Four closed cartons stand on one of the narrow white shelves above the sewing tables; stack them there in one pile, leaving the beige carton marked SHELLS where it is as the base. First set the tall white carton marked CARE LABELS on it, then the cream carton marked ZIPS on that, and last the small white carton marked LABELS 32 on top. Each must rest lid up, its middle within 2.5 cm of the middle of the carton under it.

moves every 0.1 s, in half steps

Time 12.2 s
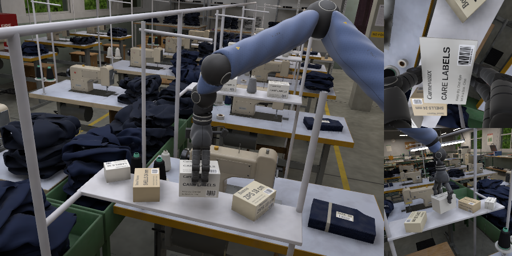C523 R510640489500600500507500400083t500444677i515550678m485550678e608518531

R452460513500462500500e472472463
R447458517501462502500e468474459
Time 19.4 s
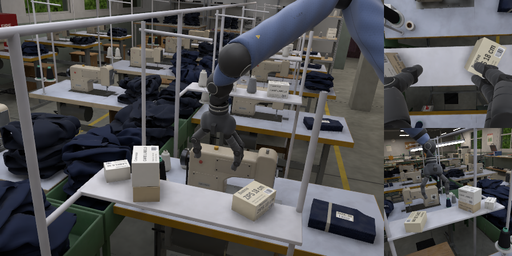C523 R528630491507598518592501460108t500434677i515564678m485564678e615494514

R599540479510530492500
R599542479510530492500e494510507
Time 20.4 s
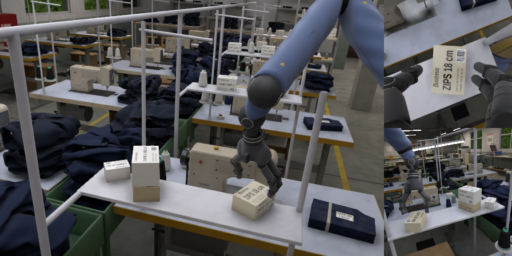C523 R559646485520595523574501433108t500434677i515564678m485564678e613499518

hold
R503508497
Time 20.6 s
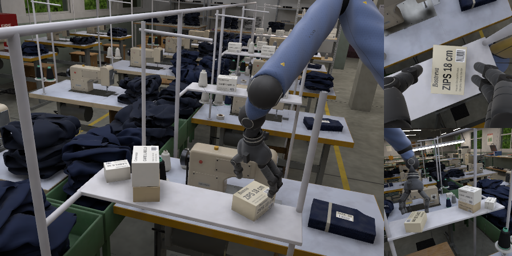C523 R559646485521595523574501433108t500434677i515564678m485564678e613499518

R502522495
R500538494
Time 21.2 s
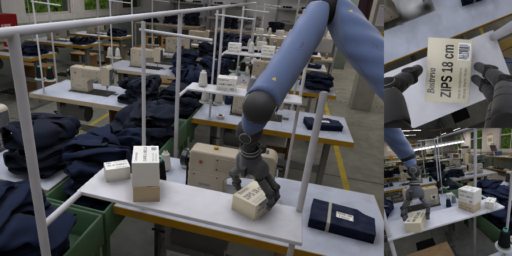C523 R559658484521595523574500433108t500434677i515564678m485564678e605507520

R502520499
hold
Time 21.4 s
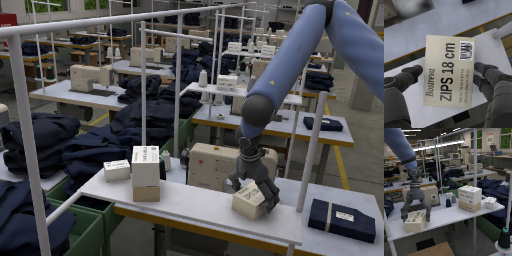C523 R559661484521595522574500433108t500434677i515564678m485564678e604509521

R503500497
hold
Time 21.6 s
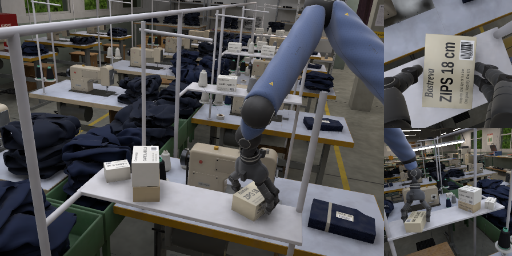C523 R559661484521595522574500433108t500434677i515564678m485564678e604509521

hold
Rt500506500i500496500m500496500
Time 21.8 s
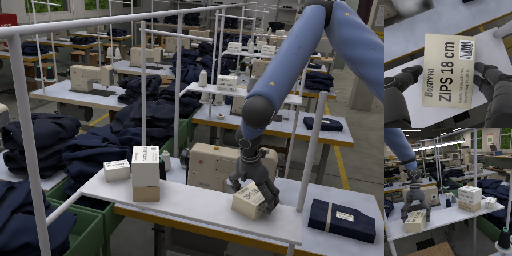C523 R559661484521595522574500433108t500434677i515564678m485564678e604509521

Rt500514500i500489500m500488500
Ri500489500
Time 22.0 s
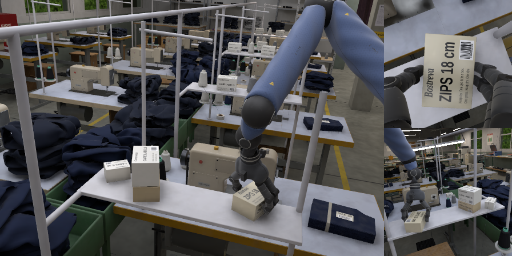C523 R559661484521595522574500433092t500443677i515558678m485557678e604509521

Rt500507500i500488500m500488500
Rt500491500i500495500m500500499
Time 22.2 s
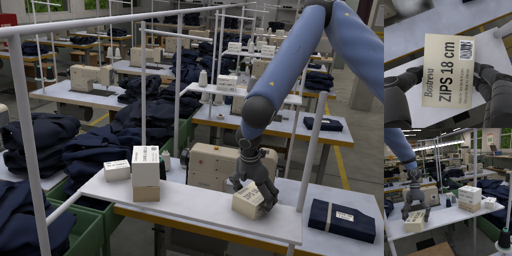C523 R559661484521595522574500433087t500444677i515554678m485554678e604509521

Rt500499500m500495500
Rt500511500i500493500m500491500
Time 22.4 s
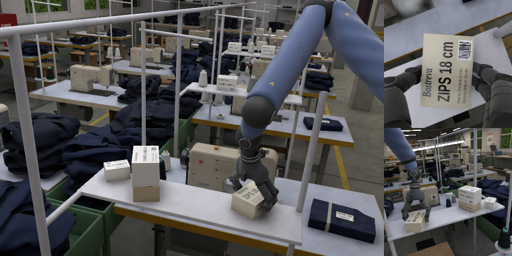C523 R559661484521595522574500433088t500442677i515552678m485552678e604509521

Rt500519499i500486499m500485499
hold
Rt500520498i500482498m500481498
R502494499t500520498i500482498
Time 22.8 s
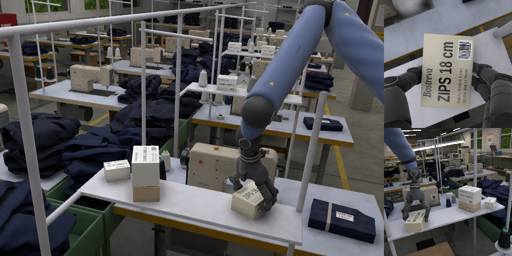C523 R559661484521595522574500433084t500445677i515551678m485551678e604509521

R496482501
R488468502500496500500t500521498e504482488
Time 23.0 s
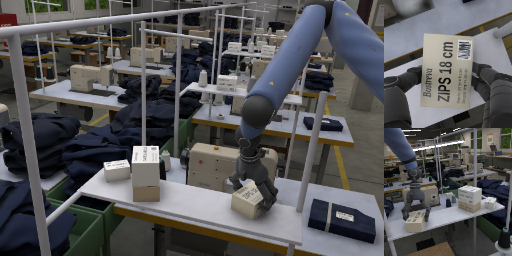C523 R558660484521595522574500433083t500444677i515550678m485550678e604508521

R467456503500490500500e501474478
R447448507502484499500
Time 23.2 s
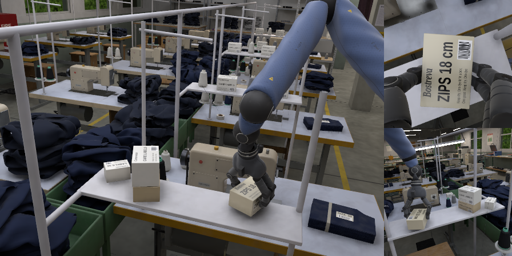C523 R555656484520595523576500435083t500445677i515550678m485550678e605505519

R428448512502480499500
R416448514501478502500
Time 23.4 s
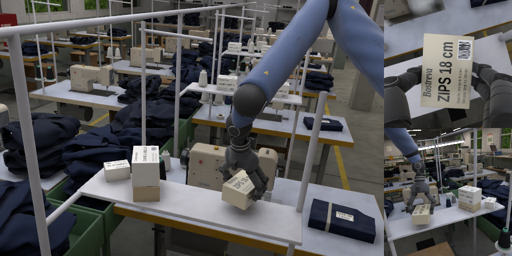C523 R547651486519595525581500441083t500445677i515550678m485550678e603502515

R414446516501476502500
R418440515501474502500
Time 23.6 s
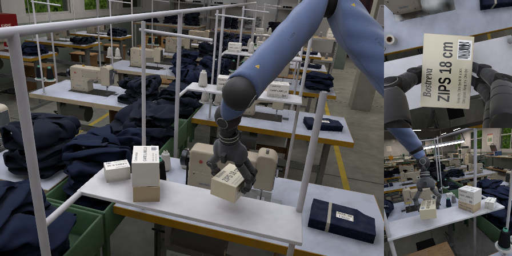C523 R537646488516595526586499448083t500445677i515550678m485550678e602500511

R422434514501472502500
R426430512501472502500
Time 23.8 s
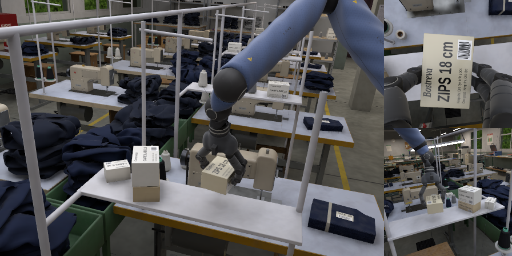C523 R528640489514595527590499457083t500445677i515550678m485550678e601497507

R426430514501474502500
R422434514501474502500e480494473
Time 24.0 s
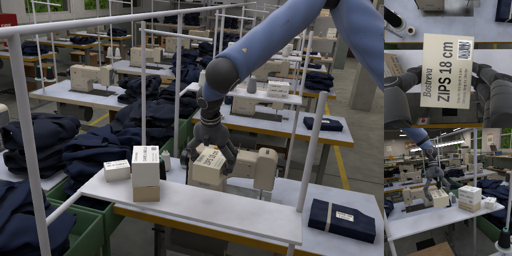C523 R520633491511595528594499466083t500445677i515550678m485550678e600494503

R417438513501474502500e474510486
R416444516503474501500e470508481
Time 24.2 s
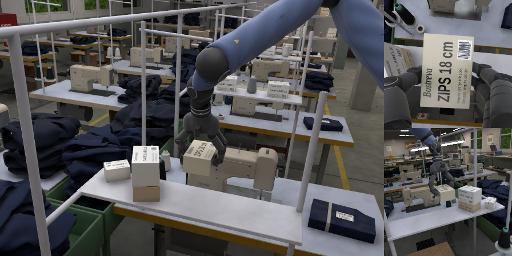C523 R511626492508595529597499475083t500445677i515550678m485550678e598494501

R414448516503474501500e464500466
R414452515501474502500e461496457
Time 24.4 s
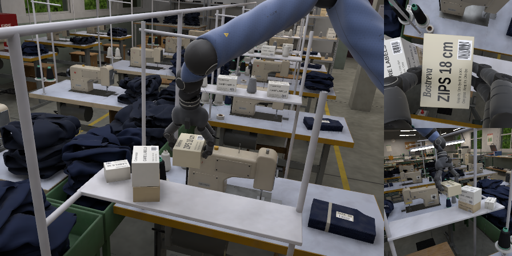C523 R501621495505595530599499485083t500445677i515550678m485550678e595493498

R409458514501474502500e457506463
R408462517501474502500e450528484
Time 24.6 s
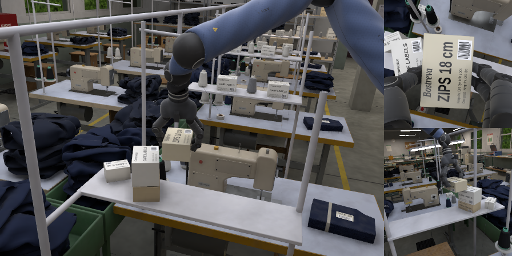C523 R492617496503595530600499494083t500445677i515550678m485550678e591493493

R408474517501478502500e444538486
R411488520501482504500
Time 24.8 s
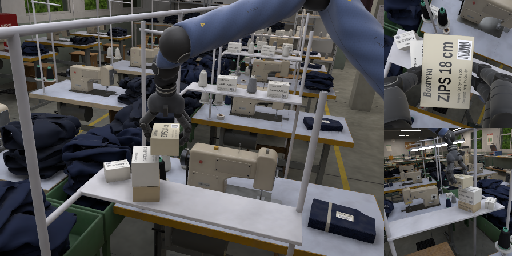C523 R481615498500595530600499503083t500445677i515550678m485550678e586496492

R422504514501486504500
R440514509501490504500
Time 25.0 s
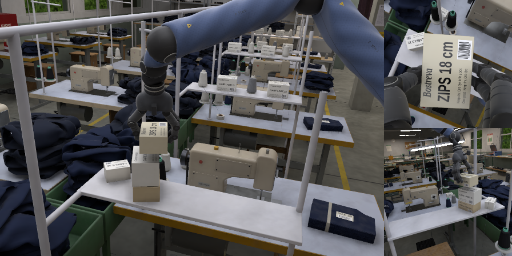C523 R472615500499595530600499508083t500445677i515550678m485550678e581499488

R463522505501494504500
R484520502
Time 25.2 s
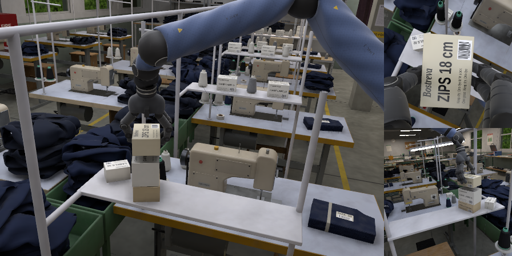C523 R467618501498595530599499511083t500445677i515550678m485550678e577501487

R497512499501498502500
hold
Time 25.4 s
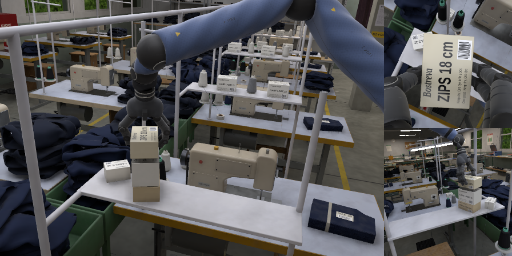C523 R466620501497595530599500511083t500445677i515550678m485550678e576502487

hold
hold
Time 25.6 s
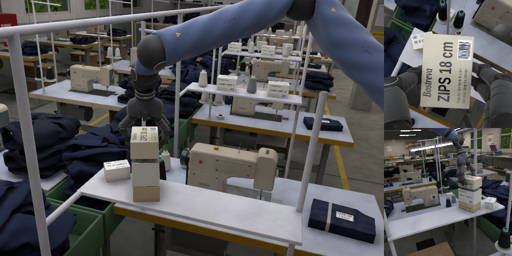C523 R466620501497595531599500512083t500445677i515550678m485550678e576502487

hold
R506500500
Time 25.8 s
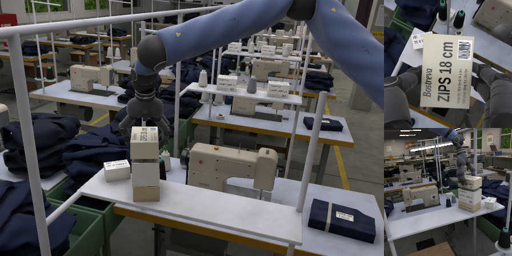C523 R466621501497595531599500512083t500445677i515550678m485550678e576502487

R508502499
R510502498
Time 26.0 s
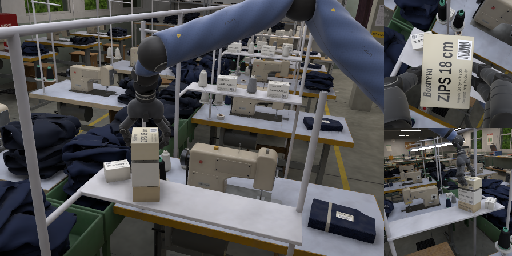C523 R467621501497595531599500512083t500445677i515550678m485550678e576502487

R508502499
R506502498
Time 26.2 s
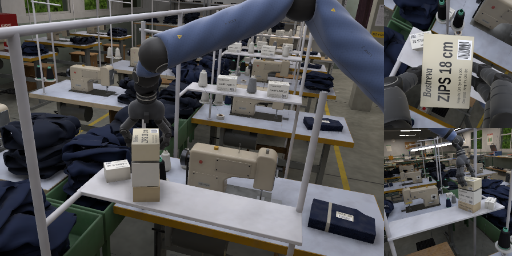C523 R467622501497595531599500512083t500445677i515550678m485550678e576503488

R504502499
R504502499
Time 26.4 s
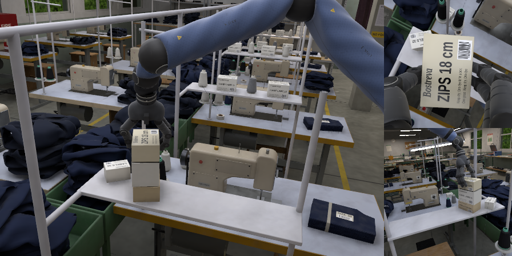C523 R467623501497595531599500512083t500445677i515550678m485550678e576503488

R504504499
R504504499
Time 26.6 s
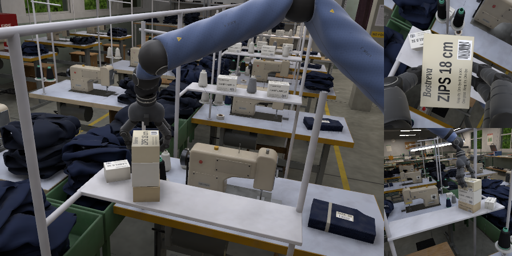C523 R467624501497595531599500511083t500445677i515550678m485550678e576503488

R504504499
R504494499
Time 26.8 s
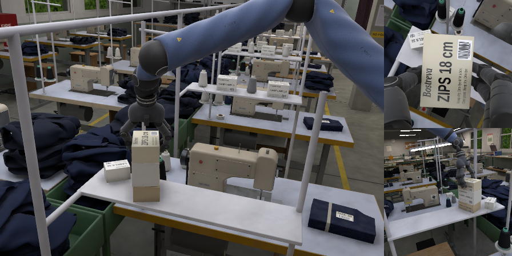C523 R467624501497595531599500512083t500444677i515550678m485550678e576503488

hold
hold
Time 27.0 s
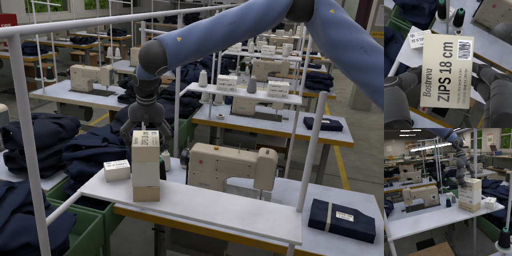C523 R467624501497595531599500512083t500444677i515550678m485550678e576503488

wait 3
R504496499t500515499i500488499m500488499
Rt500504500i500496500m500496500
Rt500499500i500501500m500501500
Rt500498500i500502500m500502500
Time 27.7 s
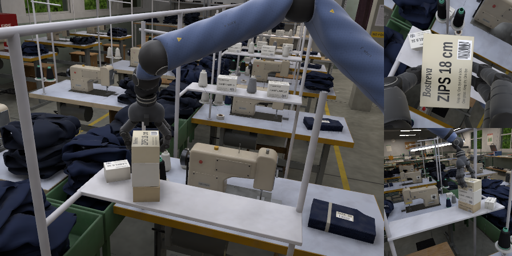C523 R467624501497595531599500511087t500442677i515552679m485552678e576503488

Rt500497500i500503500m500503500
Ri500503500m500503500
hold
Rt500501500i500504500m500504500
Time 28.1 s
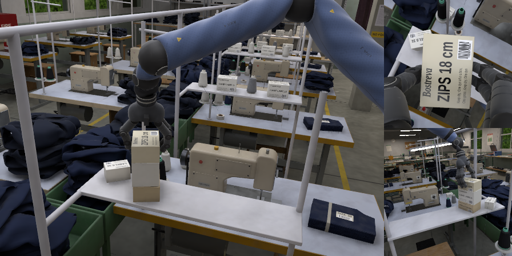C523 R467624501497595531599500512092t500440677i515555679m485554678e576503488

R504492499t500498500i500507500m500507500
R504474501500498500500t500495500i500508500m500508500
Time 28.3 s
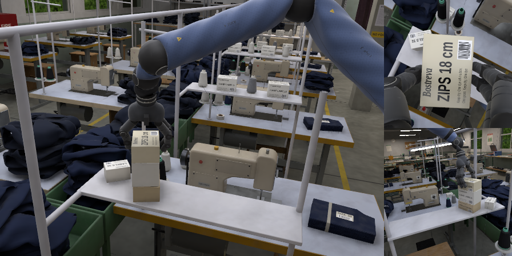C523 R467623501497595531599500512097t500439677i515559679m485559678e576503488

R501452502498494501500t500506500i500496500m500495500
R493434505498484501500t500507500i500489500m500491500e508494504
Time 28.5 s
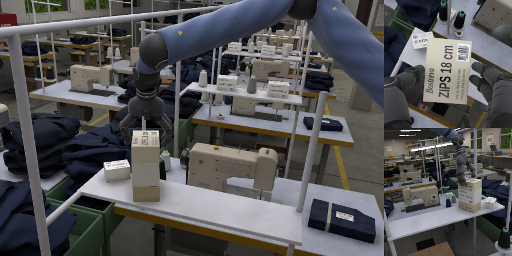C523 R467618502495595530599500515094t500441677i515558679m485557678e577501488

R486430509496472499500m500490500e509504518
R481442513495466498500i500496500m500500499e504508518
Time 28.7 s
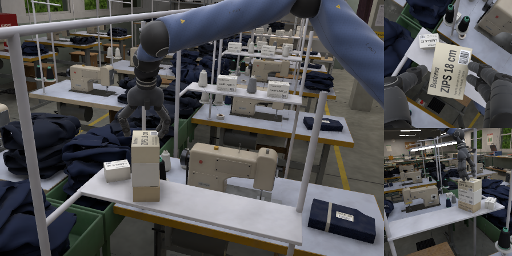C523 R464611503492596527596500526084t500445677i515551679m485552678e580501490

R478458516495464498500i500498500m500503500e501506508
R480472514495464498500
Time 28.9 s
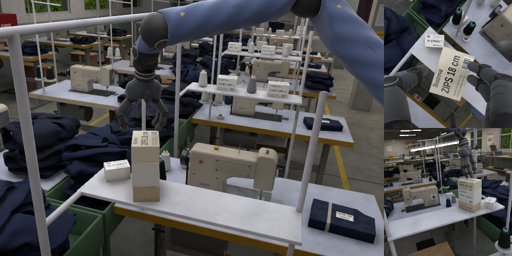C523 R462608505490597524592500539085t500445677i515550679m485555678e581500491

R483480513495464498500t500504499
R485486512495464498500t500502499i500499499m500498500
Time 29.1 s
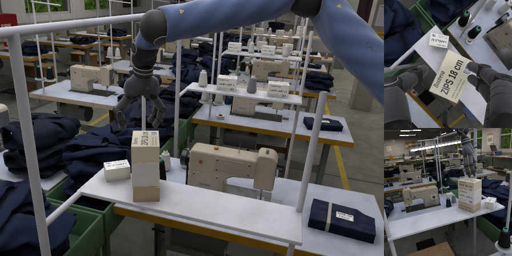C523 R459606506488597521586500551083t500447676i515550679m485555678e581500491

R485492512495462498500t500508500i500493499m500491500
R485498512495462498500t500502500i500500499m500495500
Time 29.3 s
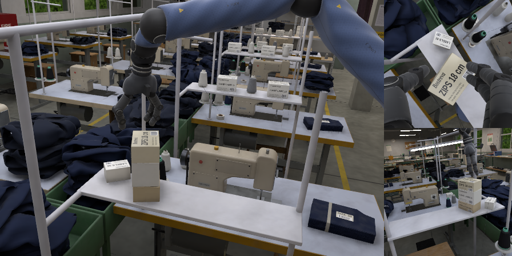C523 R457606507487598517578499562076t500450677i515546678m485550678e582500492

R485502512495464498500t500504500i500499500m500498500
R486508509495464498500t500498500i500503500m500500499
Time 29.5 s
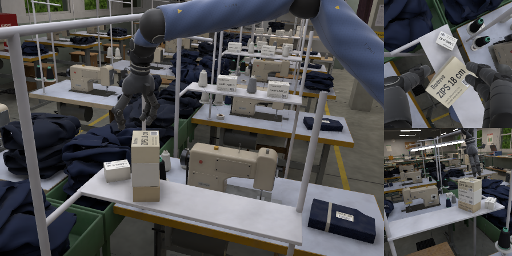C523 R455607508486598513569500572075t500451676i515547678m485550678e581501492

R486510509497464497500m500499500
R486512509497464497500m500499500
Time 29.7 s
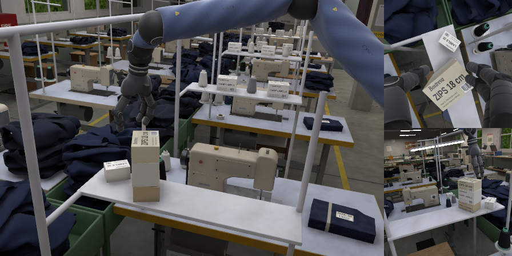C523 R454609509486599510559500581077t500449677i515549678m485549678e580502492

R486514509496464495500m500500501
R484516510496464495500
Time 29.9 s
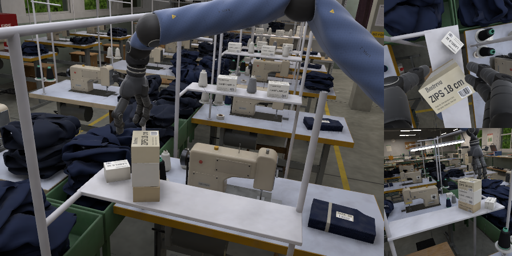C523 R452610511487599507547500588078t500449677i515549678m485549678e578503491

R484520510498462494500
R483524513499462496500
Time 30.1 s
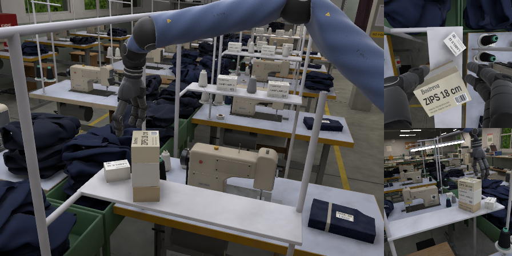C523 R450613512489599505534499594078t500449677i515549678m485550679e575505489

R483526511499464496500m500500499
R483530513499464496500
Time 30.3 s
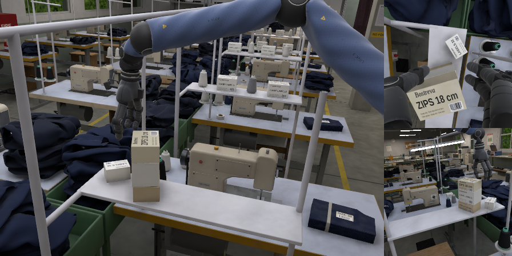C523 R447617513490599503521500598078t500449677i515549678m485549678e572507487

R481534511498464494500
R479538512498464494500
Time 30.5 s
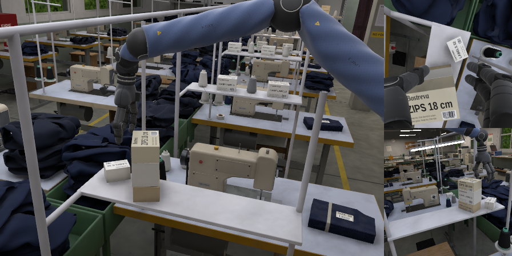C523 R445621514493600501508500600078t500449677i515549678m485549678e568510485

R477542513501464496500
R478544515501464496500
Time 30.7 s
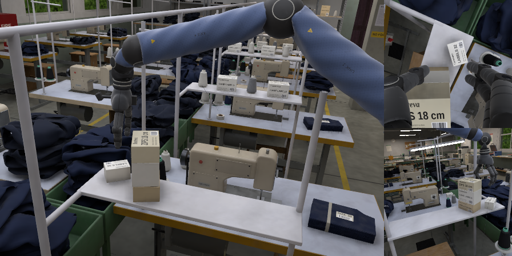C523 R442626516495600500495500600078t500449677i515549678m485549678e563514483

R476546515501464496500
R474550516501464496500
